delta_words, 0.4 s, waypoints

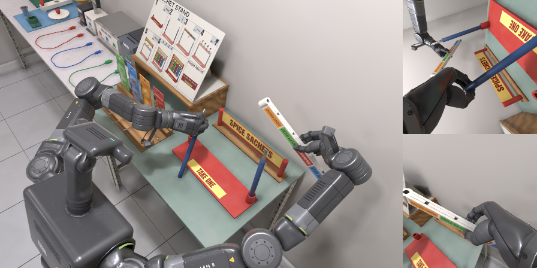R 345 732 610, -57 71 42, 59 0 81, 15, tips 16 32 124, 24 62 125, 6 62 125, -10 43 56, -21 40 53. L 38 787 751, 52 39 76, -82 -2 58, 0, tips 17 -44 121, 23 -56 124, 6 -51 123, -10 -43 56, -21 -38 55. Base. Camera 1003, 4 75 66, 100 -5 0

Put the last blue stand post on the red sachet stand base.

R right 0 tipaway 0 close 15t502517495i499493498m499493497r500500499l501500500 L left 24 up 22 near 63 tipaway 5 cw 25 tipright 8t500497498i500501500m500502499r500500500l500500500 B500500500
